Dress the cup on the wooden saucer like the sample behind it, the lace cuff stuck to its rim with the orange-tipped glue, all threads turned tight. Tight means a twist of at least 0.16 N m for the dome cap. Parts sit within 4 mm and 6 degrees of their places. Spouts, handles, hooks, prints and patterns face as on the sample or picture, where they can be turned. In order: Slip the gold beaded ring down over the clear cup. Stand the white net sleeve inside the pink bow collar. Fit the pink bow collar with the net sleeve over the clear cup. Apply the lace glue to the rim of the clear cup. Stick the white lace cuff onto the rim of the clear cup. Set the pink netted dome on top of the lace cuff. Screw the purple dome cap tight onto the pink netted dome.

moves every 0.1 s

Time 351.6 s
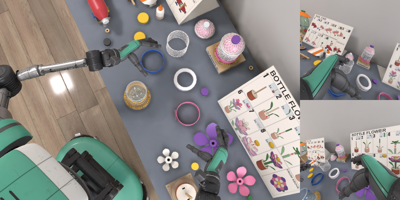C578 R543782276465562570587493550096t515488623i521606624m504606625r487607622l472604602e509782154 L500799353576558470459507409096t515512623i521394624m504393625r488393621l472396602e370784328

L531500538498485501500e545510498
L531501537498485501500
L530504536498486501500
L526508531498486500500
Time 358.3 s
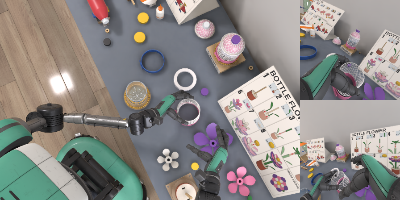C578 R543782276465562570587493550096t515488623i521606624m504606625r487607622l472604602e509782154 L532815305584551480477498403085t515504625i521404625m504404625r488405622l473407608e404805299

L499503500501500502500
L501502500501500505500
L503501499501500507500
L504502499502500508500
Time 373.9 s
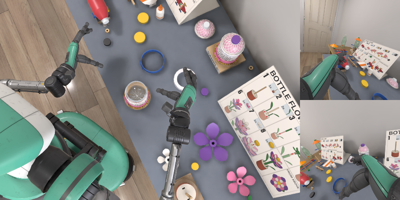C578 R515777329457562566581493558096t515488623i521606624m504606625r487607622l472604602e497780201 L444798367579550536528523407096t514527616i525366607m504387624r487387620l472386595e335805331

B516542516
B512530511
B507517506
hold
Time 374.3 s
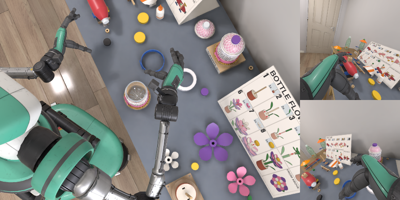C578 R507777343456562565579493561096t515488623i521606624m504606625r487607622l472604602e491780217 L435799379578550538531523408096t514527616i525366607m504387624r487387620l472386595e324805342

hold
hold
hold
hold
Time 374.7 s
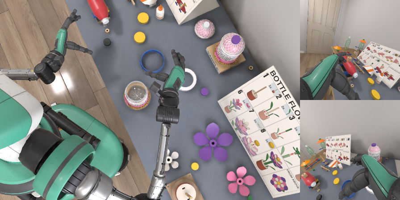C578 R508777342456562565579493561096t515488623i521606624m504606625r487607622l472604602e492780217 L435798378578550539531524408096t514527616i525366607m504387624r487387620l472386595e325805342

hold
hold
hold
hold
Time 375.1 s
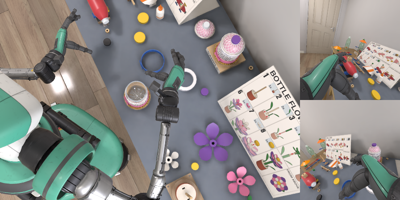C578 R507777342456562565579493561096t515488623i521606624m504606625r487607622l472604602e491780217 L435798378578550539531524408096t514527616i525366607m504387624r487387620l472386595e324805342

hold
hold
Rr500499500
Ri501500500m501500500r500482501l500495503
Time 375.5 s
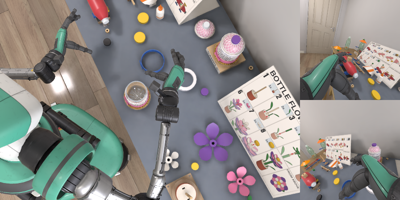C578 R507777342456562565579493561096t515488623i521606624m504606625r488605622l472604602e491780217 L435798378578550539531524408096t514527616i525366607m504387624r487387620l472386595e324805342

Ri502500500r501452490l503467506
Ri502500500m502500500r502439461l507440489
Rr502459450l507444459
Rr501485460l502473455
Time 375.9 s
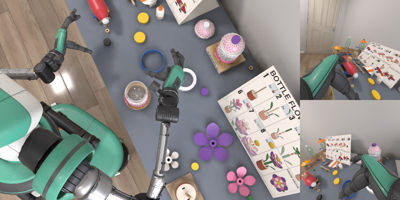C578 R507777342456562565579493561096t515488623i523606624m506606625r489541578l479538578e491780217 L435798378578550539531524408096t514527616i525366607m504387624r487387620l472386595e324805342

Rr501498482
Rl500501493
R500500501t500502501i500495501m500498500r500500497l501500496
R501505508500501500500t500507501i500489501m500492500
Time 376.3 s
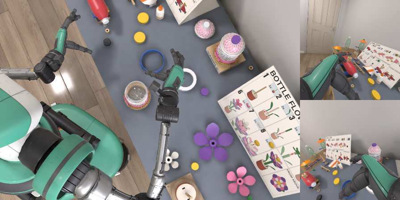C578 R507777342456562565579493561096t515489623i523602625m506605625r490540566l479539561e492780217 L435798378578550539531524408096t514527616i525366607m504387624r487387620l472386595e324805342

R503512518500502501500t500511501i501486501m500488500
R505521530501503502500t500513501i501488500m500488500
R506527539501503502500t500512500i500489500m500488500
R506530544501504502500t500512500i500490500m500488500
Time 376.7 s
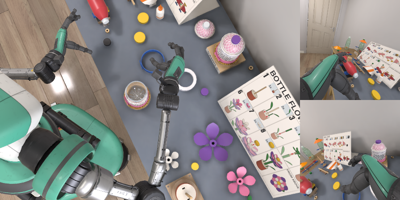C578 R510786355457560567582495557067t515505625i524585626m506589625r490540566l479539560e493785227 L435798378578550539531524408096t514528616i525366607m504387624r487387620l472386595e324805342

R506531546501505502500t500510500i500496500m500490500
R506531546501505502500t500505500i500497500m500495500
R506531546501505502500t500499500i500499500m501500500
R507531546501505502500t500507499i500494499m500496499r500500499l500500499
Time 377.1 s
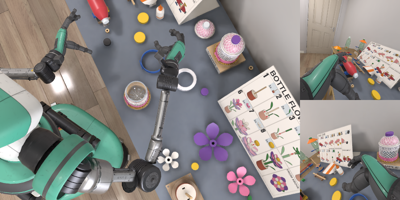C578 R514799375459558571585497552055t515511625i524581626m507582625r490540566l479539560e490794246 L435798378578550539531524408096t514528616i525366607m504387624r487387620l472386595e325805342

R507531546501505502500t500501500i500499500m500498500r500500501l500501500
R506531545501505502500t500506500i500497500m500496500r501500500
R506530543501505502500t500499500i500502500m500501500r500500501
R505525535500504502500m500501500
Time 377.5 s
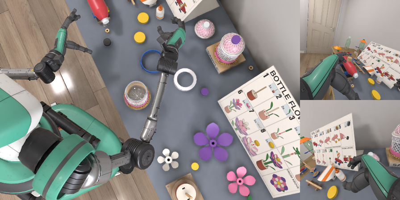C578 R517811393461555574588499547049t515515624i524579625m506579625r490540566l479540560e485797264 L435798378578550539531524408096t514528616i525366607m504387624r487387620l472386595e324805342

R504519527500503502500l500499500
R503511515
hold
hold
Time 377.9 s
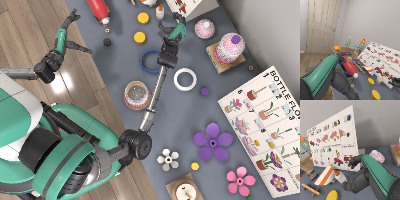C578 R518815399462555575589500546051t515514624i524580625m506580625r490540566l478539560e483796272 L435798378578550539531523408096t514528616i525366607m504387624r487387620l472386595e324805342

hold
R499505503500501500500
R497510507
R494514512
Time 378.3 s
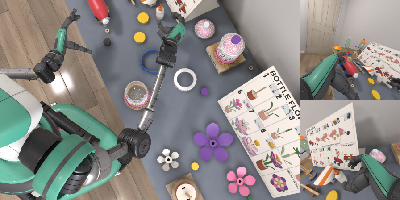C578 R517818400462554575589500545051t515514624i524580625m506580625r490540566l478539560e482796274 L435798378578550539531524408096t514528616i525366607m504387624r487387620l472386595e324805342

R492515515500501499500
R491513518
R490509520
R490506519500500500500
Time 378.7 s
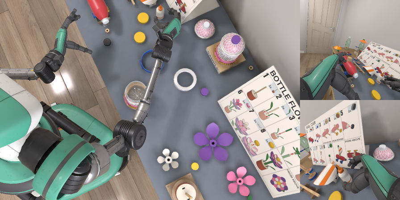C578 R514823408463555575590500544051t515514624i524580625m506580625r490540566l478539560e478795281 L435798378578550539531524408096t514528616i525366607m504387624r487387620l472386595e324805342

R492503516
R494502511
R496500507
R498500503
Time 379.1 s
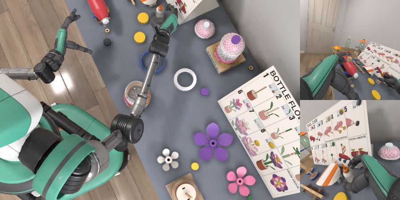C578 R512823413463555575590500544051t515514624i524580625m506580625r490540566l478539560e476793286 L435798378578550539531523408096t514528616i525366607m504387624r487387620l472386595e324805342

hold
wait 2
Rt500506500i500495500m500495500
Rt500511500i500489500m500489500
Rt500512500i500488500m500488500
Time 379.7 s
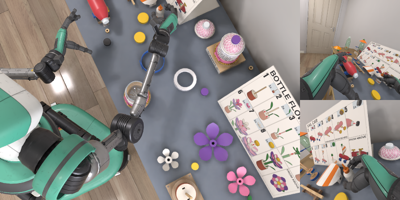C578 R512823413463555575590500544041t515519624i524575625m506575625r490540566l478539560e476793286 L435798378578550539531523408096t514528616i525366607m504387624r487387620l472386595e324805342

Rt500510500i500488500m500489500
Rt500500499i499500500m500499500
Rt500505498i499500499m500498498r500500498l501501498
Rt501512497i499498499m500497498r500500497
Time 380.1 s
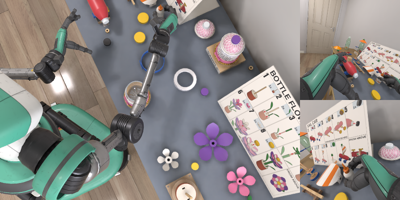C578 R512823413463555575590500544030t515524624i523568625m506569625r490540566l479539559e476793286 L435798378578550539531524408096t514528616i525366607m504387624r487387620l472386595e324805342

Rt501512498i500496499m500495498r500500497l501501497
Rt500512498i500494499m500493498r500500497
Ri499493499m499492498r500500497l500500498
R500496500r500500497l500500498
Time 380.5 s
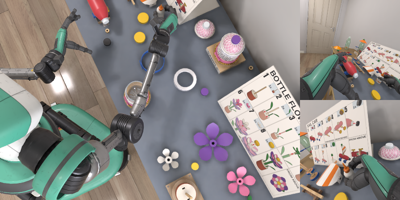C578 R512823413463555575590500544027t515526624i523567625m506569625r490540562l479540556e476793286 L435798378578550539531524408096t514528616i525366607m504387624r487387620l472386595e324805342

R500491500t501512497r500500497l500500498
R500483500502499497500t501513497m500493498r500501497l500501498
R499476499503498494500
R499470497505497490500r500501498l500501498
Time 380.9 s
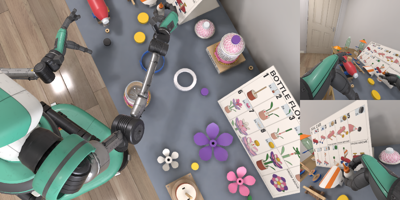C578 R512817413465555576589495545027t515526624i523567625m506568625r490541559l478541553e477794285 L435798378578550539531523408096t514528616i525366607m504387624r487387620l472386595e324805342

R499467495507496486500
R499467491508496484500
R497468487509496483500r500501499l500501499e510505478
R498471481509495483500e512505473
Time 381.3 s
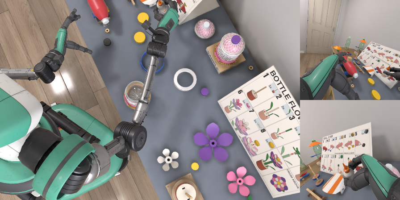C578 R511804409473554580583471548027t515526624i523567625m506568625r490541557l478541552e479796278 L435798378578550539531523408096t514528616i525366607m504387624r487387620l472386595e324805342

R497475476509495483500e511505469
R497480471509495483500r499501499
R496486468509495483500
R497491466508495484500
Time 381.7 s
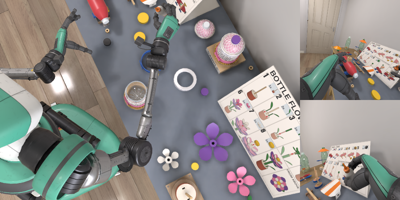C578 R510795398480550584568446549027t515526624i523567625m506568625r490542556l478542551e483798264 L435798378578550539531523408096t514528616i525366607m504387624r487387620l472386595e324805342

R497494465508496484500
R497496465509496483500
R496498464509495483500
R496499464509495483500
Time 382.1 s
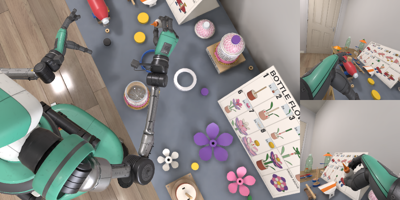C578 R508793384486545588549426545027t515526624i523567625m506568625r489543556l478542551e485798248 L435798378578550539531523408096t514528616i525366607m504387624r487387620l472386595e324805342

R496499464508495483500
R497499466507495483500
R497499468506496482500
R498499470505497482500
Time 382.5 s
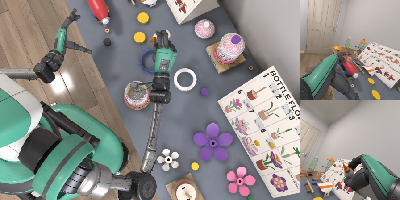C578 R506792369491539592525412540027t515526624i523567625m506568625r489543556l478542551e486795234 L435798378578550539531524408096t514528616i525366607m504387624r487387620l472386595e324805342

R498499472504498481500
R498499474502498481500
R497499475501498481500
R497498475502498480500
